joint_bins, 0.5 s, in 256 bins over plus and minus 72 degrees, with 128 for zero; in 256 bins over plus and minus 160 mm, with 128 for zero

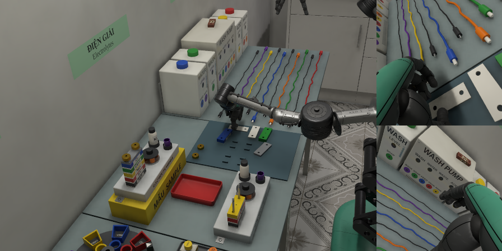R joints 130 62 -75 96 -93 97 -147, 518 -298 339, 0 0 -100, 100 0 0, 96, tips 15 -12 123, 21 106 124, 4 106 125, -13 107 122, -28 104 102. L joints 92 24 -74 45 111 -81 -73, 646 127 26, -1 -1 -100, 0 100 -1, 21, tips 16 -22 106, 17 -72 108, 6 -43 75, -10 -40 66, -22 -39 60. Torso joints 185. Base. Camera 292 1412 929, 34 -76 -56, -93 -35 -8

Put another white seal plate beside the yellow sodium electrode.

128 128 128 128 128 128 128 255 128 128 128 128 128 128 128 128 128 128 128 128 128 128 128 126 127 128 127 127 128 125 56 128 128 128 128 128 128 128 128 128 128 128 128 128 128 128 128 128 128 128
